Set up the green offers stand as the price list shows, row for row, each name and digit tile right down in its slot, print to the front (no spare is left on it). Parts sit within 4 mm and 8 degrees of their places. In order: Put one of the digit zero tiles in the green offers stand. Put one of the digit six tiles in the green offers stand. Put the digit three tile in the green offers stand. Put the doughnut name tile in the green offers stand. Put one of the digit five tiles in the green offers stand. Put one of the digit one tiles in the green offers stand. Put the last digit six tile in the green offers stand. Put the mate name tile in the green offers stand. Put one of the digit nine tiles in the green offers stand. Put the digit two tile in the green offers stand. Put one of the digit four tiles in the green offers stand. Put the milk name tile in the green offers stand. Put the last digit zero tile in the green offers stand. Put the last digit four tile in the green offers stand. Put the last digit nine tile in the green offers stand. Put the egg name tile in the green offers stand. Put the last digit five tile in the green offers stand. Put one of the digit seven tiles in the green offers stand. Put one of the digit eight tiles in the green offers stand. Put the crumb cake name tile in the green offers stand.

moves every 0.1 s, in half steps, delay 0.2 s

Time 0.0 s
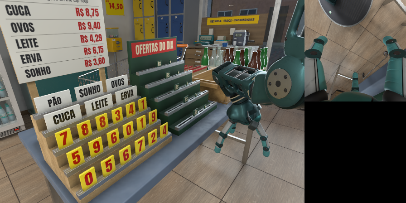C523 R570596379500600500423500564148t500416653i573542653m427542653e564526326

hold
R500494500
R500480500e500482500
R500464500e500464500
R500456500e500456500
R500454500e500458500
R500460500e500460500
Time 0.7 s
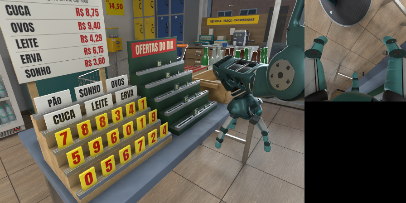C523 R570590379500600500423500564148t500416653i573542653m427542653e564522326

R500474500e501464502
hold
hold
R500500500
hold
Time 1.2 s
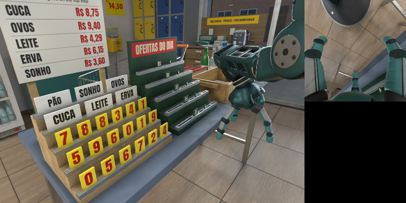C523 R570583379500600500423500564148t500416653i573542653m427542653e564512326

hold
R505490496501498508500t500504500i496498500m504498500
R510478492504496516500t500510500i492495500m508495500
R514466491507494523500t500512500i490494500m510494500
R514458493509492529500t500510500i491495500m509495500
R513454495512490532500t500507500i491495500m509495500
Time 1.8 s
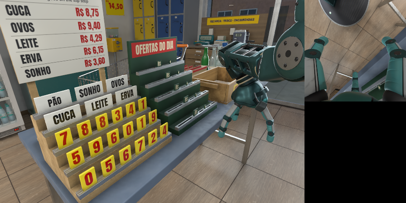C523 R571580378494600501422495563142t500420653i569540653m431540653e565513323

R512452498514488531500t500505500i491495500m509495500
R508454499515486529500t500505500i491495500m509495500
R506454500516486526500t500506500i491495500m509495500
R505454502519484523500t500507500i490494500m510494500
R503452503521482522500t500508500i490494500m510494500
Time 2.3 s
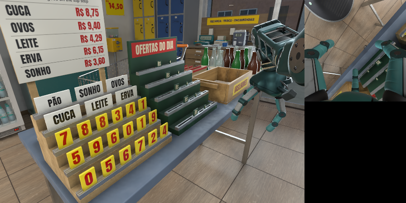C523 R573568377465593510422465552112t500433653i554531653m446531653e565513317

R501452504522482519500t500508500i490494500m510494500
R498454507525482516500t500508500i490494500m510494500
R496454508526482514500t500508500i490494500m510494500
R495454508526482514500t500508500i489494500m511494500
R493454511528480511500t500510500i489494500m511494500
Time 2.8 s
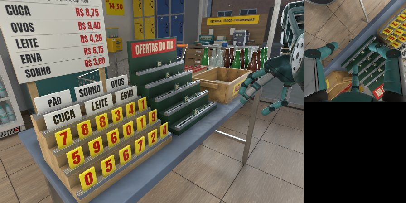C523 R573554379445581520424441529082t500445653i540523653m460523653e564513314

R492454514528480507500t500512500i489494500m511494500
R490454514529480504500t500512500i489493500m511493500
R489454515529480502500t500513500i489493500m511493500
R487454518528482500500t500513499i494497499m506497499
R487456518529482498500t500513499i494497499m506497499
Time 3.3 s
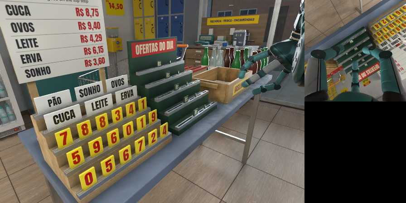C523 R571541382434569529427432497048t500461653i525514653m475514653e563513314

R485460518526484496500t500513500
R485466516522486496500t500503499i494496498m506496498
R488476513516490496500t500512494i481489490m519489490
R491486510510494498500t500503500i500500501m500500501
R496494506506498500500t500510497i493496496m508496496
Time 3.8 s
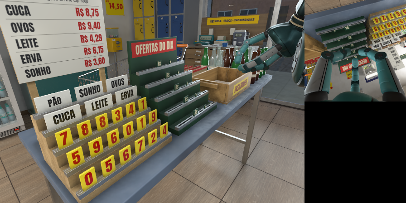C523 R567529387430563534428438469022t500479652i516509652m484509652e563513313

R499498503t500494503i509505504m491505504
Rt500498501i503502501m497502501
Rt500496503i507504504m492504504
R497500499
R485504499502496493500
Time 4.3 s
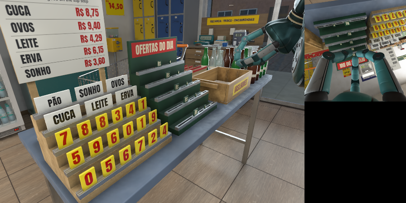C523 R566527389430562535428440464014t500482651i512507650m488507651e563513313

R468506499503490486500m499501500
R445510497507486478500
R430514494509482473500
R424516490508480471500
R422514486508478471500
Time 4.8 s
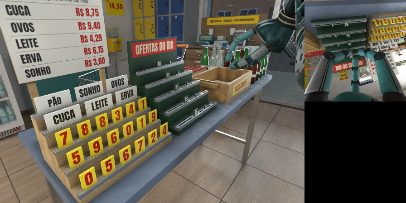C523 R559529388434568533426448458019t500482653i515509653m484509652e562513309

R420514481509478473500
R419516477507476474500
R417516473505476473500
R414518470505476473500
R409518463504474475500
